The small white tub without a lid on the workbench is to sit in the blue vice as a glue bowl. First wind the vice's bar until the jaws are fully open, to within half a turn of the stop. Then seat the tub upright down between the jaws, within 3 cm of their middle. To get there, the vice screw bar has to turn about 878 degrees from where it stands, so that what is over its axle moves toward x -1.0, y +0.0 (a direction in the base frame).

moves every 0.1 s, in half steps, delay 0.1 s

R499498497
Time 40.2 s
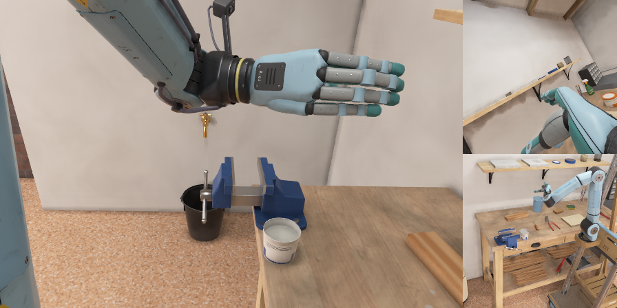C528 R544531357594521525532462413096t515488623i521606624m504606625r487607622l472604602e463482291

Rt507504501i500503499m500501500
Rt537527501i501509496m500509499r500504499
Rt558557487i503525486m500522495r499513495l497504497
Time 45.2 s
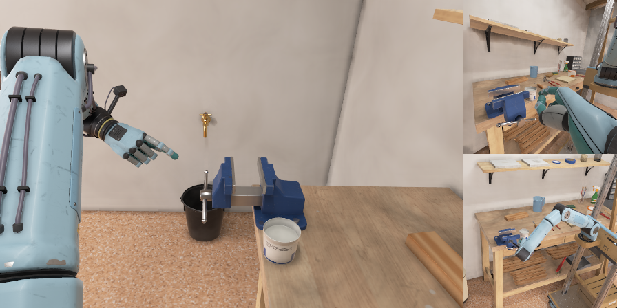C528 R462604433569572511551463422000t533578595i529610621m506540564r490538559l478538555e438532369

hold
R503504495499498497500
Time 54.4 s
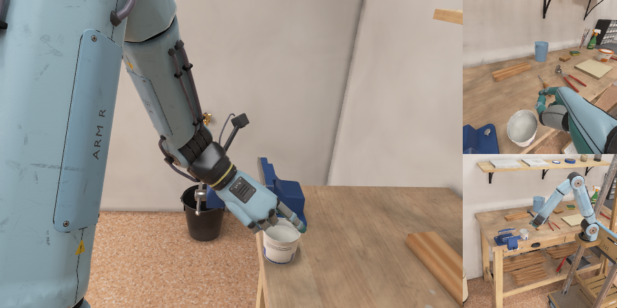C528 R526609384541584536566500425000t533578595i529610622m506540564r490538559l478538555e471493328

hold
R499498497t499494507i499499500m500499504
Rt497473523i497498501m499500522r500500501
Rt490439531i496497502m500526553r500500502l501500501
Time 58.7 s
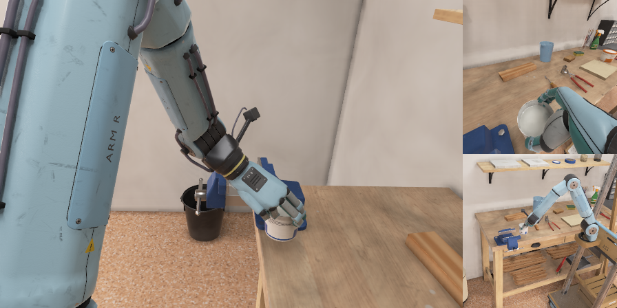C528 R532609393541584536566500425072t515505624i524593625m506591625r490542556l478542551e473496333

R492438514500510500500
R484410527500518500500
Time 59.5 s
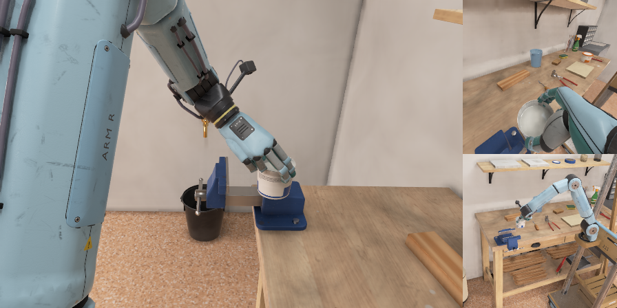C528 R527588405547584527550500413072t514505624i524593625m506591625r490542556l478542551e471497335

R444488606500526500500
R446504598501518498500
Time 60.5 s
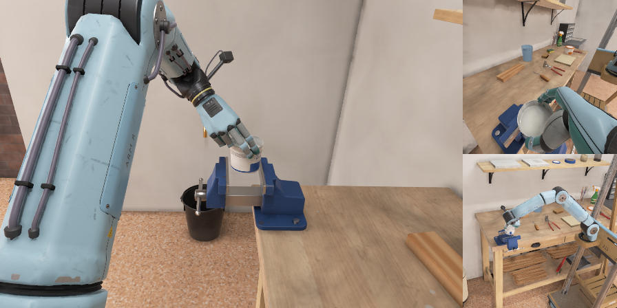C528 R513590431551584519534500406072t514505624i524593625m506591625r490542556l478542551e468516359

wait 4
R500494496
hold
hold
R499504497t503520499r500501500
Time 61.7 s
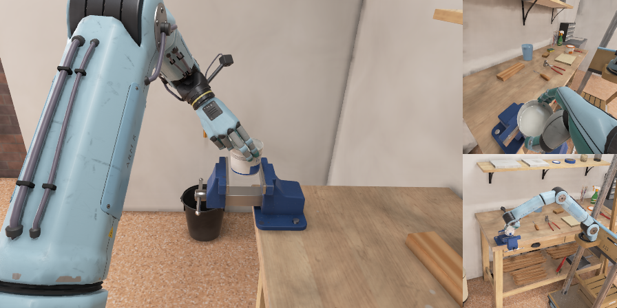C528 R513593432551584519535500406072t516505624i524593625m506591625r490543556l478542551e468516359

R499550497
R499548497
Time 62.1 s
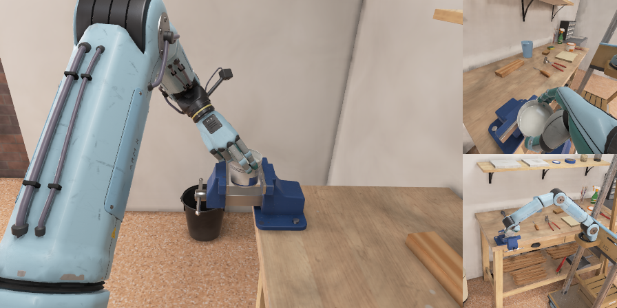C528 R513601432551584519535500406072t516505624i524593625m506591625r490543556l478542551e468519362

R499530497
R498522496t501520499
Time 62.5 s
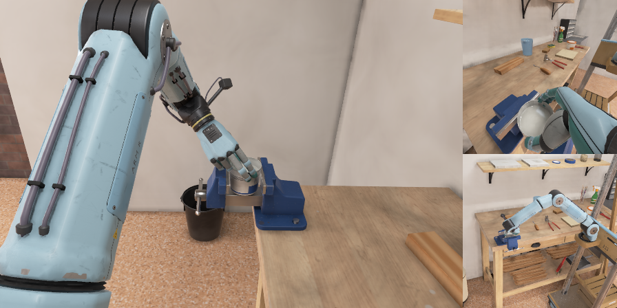C528 R513607431551584519535500406072t515505624i524593625m506591625r490543556l478542551e469521363

R499510497
hold
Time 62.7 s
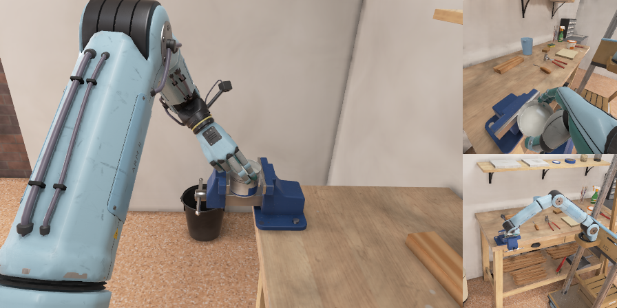C528 R513608431551584519535500406072t515505624i524593625m506591625r490543556l478542551e469522364

R499500497
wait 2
R499496497
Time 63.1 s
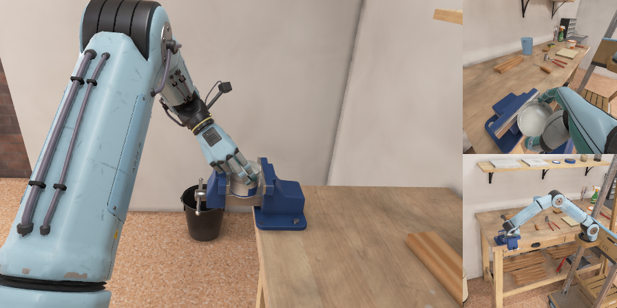C528 R513609431551584519535500406072t515505624i524593625m506591625r490543556l478542551e469522364

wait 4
Rt500520499
hold
hold
Rt500514500i499493501m500493500
Rt500504500i500498500m500498500
Rt500499500i500501500m500501500
hold
Ri500501500m500501500
Rt500499500i500501500m500501500
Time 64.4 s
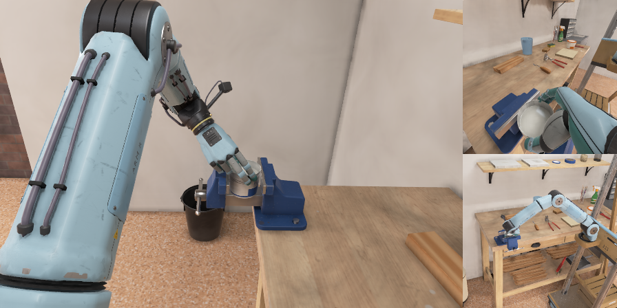C528 R513609431551584519535500406077t515502624i524595625m506593625r490543556l478542551e469522364

Rt500497500i500503500m500503500
Rt500491500i500507500m500506500r500499502l500499501
Rt500492500m500506500r500500504l501498505
Rt500495500i500502500r500499503l500499504
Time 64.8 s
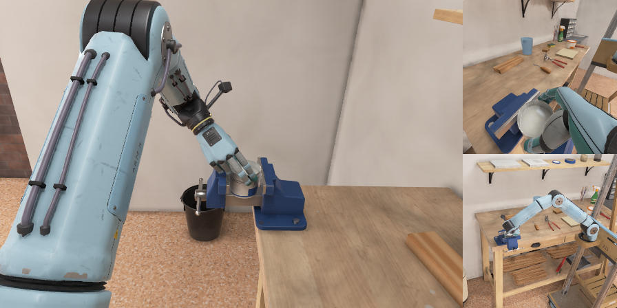C528 R513609431551584519535500406088t515496624i524600625m506597625r490542557l478541551e469522364

R498494496m500502500r500498506l501498504
R491478495t500496499i500503499m500505500r500498505l501498503
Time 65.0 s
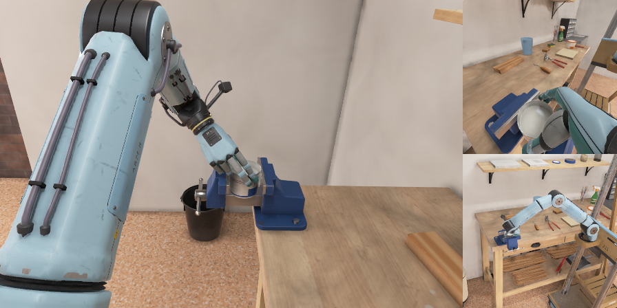C528 R513608431551584519535500406092t515494624i524602625m506599625r490542560l478540555e469522364

R480458490t500494499i500505499m500507500l501499503
R460430485502500497500r500500502
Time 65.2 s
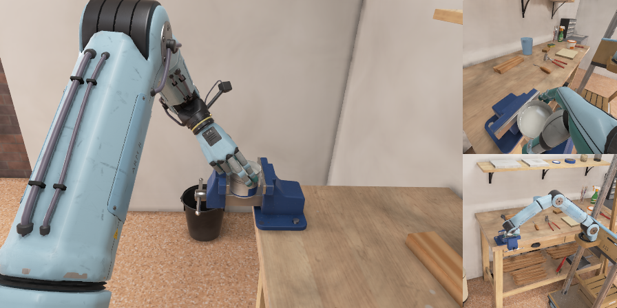C528 R513608431551584519535500406093t515493624i524601625m506601625r490540563l479539556e469521364

R442408477504500493500r500500502l500500501
R425396469505500487500l500500501
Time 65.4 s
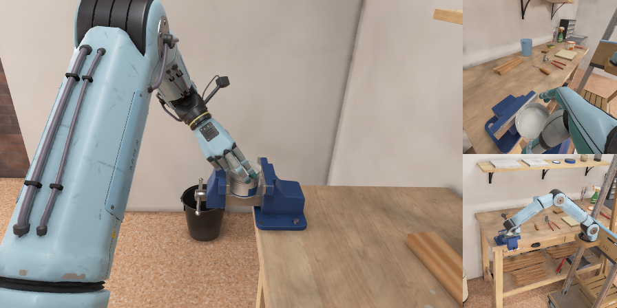C528 R511604431551584519535500406096t515488623i524606624m506606625r490540564l479539558e468519362

R422396467505500484500l500500501
R425408469505500484500
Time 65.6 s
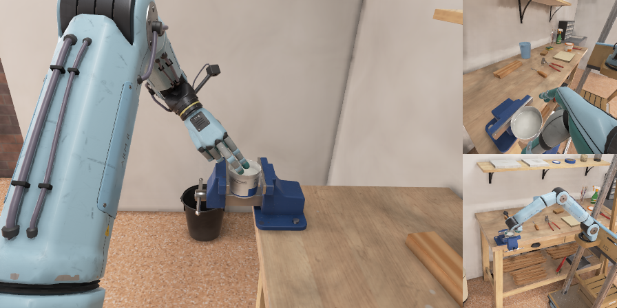C528 R505596429554582520535500406096t515488623i524606624m506606625r490540566l479538559e464515358

R438424475504502486500
R459450483
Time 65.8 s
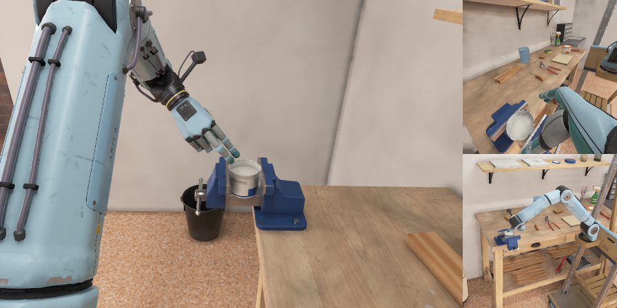C528 R499588426557579521535500406096t515488623i524606624m506606625r490540566l479539559e461511354

hold
hold
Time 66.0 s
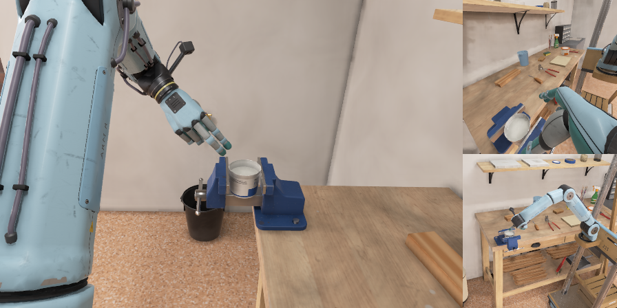C528 R495583425560577522535500406096t515488623i524606624m506606625r490540566l479539559e458509352

hold
hold
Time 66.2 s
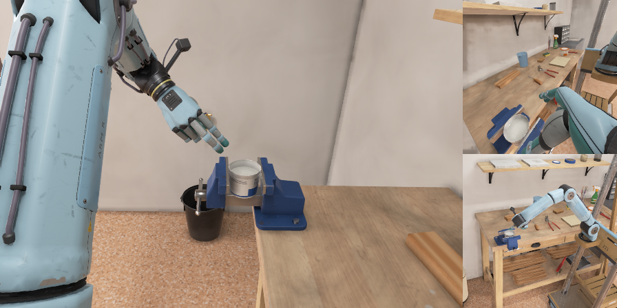C528 R494582425560577522534500406096t515488623i524606624m506606625r490540566l479539559e458508352

hold
hold
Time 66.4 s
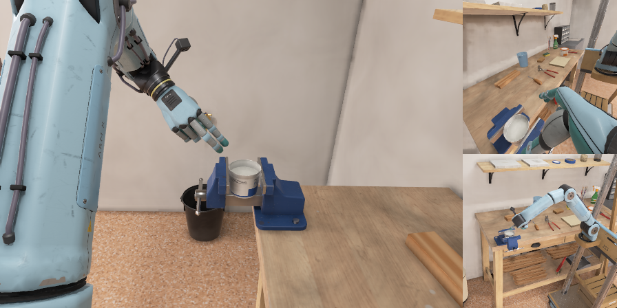C528 R494582425560577522534500406096t515488623i524606624m506606625r490540566l479539559e458508352

hold
hold
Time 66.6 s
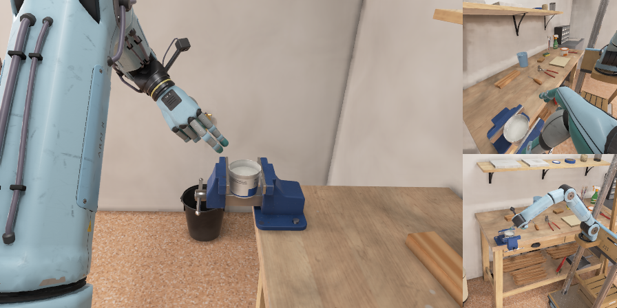C528 R494582425560577522534500406096t515488623i524606624m506606625r490540566l479539559e458508352

hold
hold
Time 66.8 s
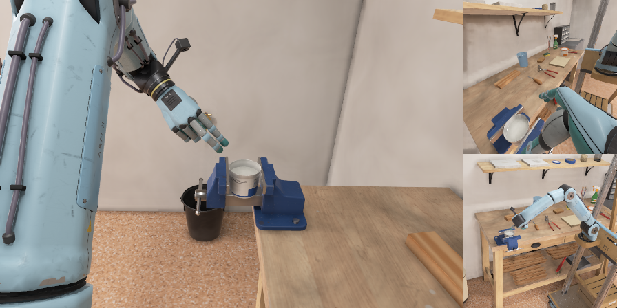C528 R494582425560577522534500406096t515488623i524606624m506606625r490540566l479539559e458508352

hold
hold
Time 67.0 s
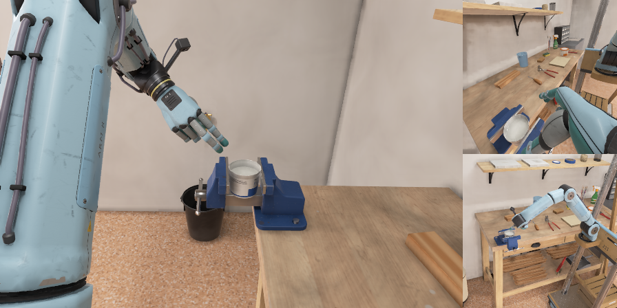C528 R494582425560577522534500406096t515488623i524606624m506606625r490540566l479539559e458508352

done
